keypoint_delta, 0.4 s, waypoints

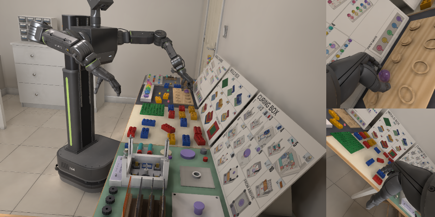R -219 348 1034, 0 100 0, 100 0 6, 81, tips 13 -10 103, 18 89 104, 3 90 105, -11 90 102, -24 88 86. L 199 488 1621, 0 100 0, -91 0 42, 30, tips 13 -10 104, 12 -69 105, 5 -37 62, -8 -34 55, -18 -33 50. Base. Camera 515, 3 36 93, 100 -8 0

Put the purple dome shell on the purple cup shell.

R500500500t500500500 L500504500504501498496500502t500497500i500503500m500500499r500500500l500500500 B500500500
